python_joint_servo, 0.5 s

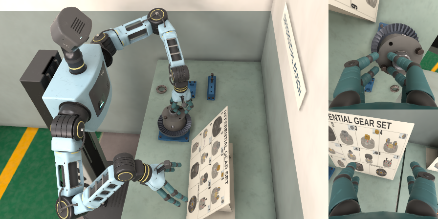R joints 1 44 25 133 -121 90 -86, 469 -340 260, 69 19 -70, 27 -96 0, 112, tips 18 -66 131, 19 65 131, -19 65 132, -19 -66 131. L joints 102 35 -110 108 -84 76 -95, 432 104 141, -1 0 -100, -97 -25 1, 17, tips 19 16 130, 19 -17 131, -19 -17 131, -19 18 131. Torso joints 725. Base. Camera 576 -836 1223, -16 64 -75, 99 14 -8
right.servo_j([0.019, 0.772, 0.441, 2.317, -2.106, 1.579, -1.505])
right.gripper.move(0.112)
right.move_thumb(0.018, -0.066, 0.131)
right.move_index(0.019, 0.065, 0.131)
right.move_middle(-0.019, 0.065, 0.132)
right.move_ring(-0.019, -0.066, 0.131)
left.servo_j([1.789, 0.619, -1.911, 1.893, -1.463, 1.318, -1.656])
left.gripper.move(0.017)
left.move_thumb(0.019, 0.016, 0.130)
left.move_index(0.019, -0.017, 0.131)
left.move_middle(-0.019, -0.017, 0.131)
left.move_ring(-0.019, 0.018, 0.131)
torso.move(0.725)
base.move(0.000, 0.000, 0.000)

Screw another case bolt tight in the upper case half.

right.gripper.move(0.111)
left.servo_j([1.808, 0.623, -1.922, 1.875, -1.447, 1.315, -1.178])
left.gripper.move(0.021)
left.move_thumb(0.018, 0.020, 0.131)
left.move_index(0.019, -0.018, 0.131)
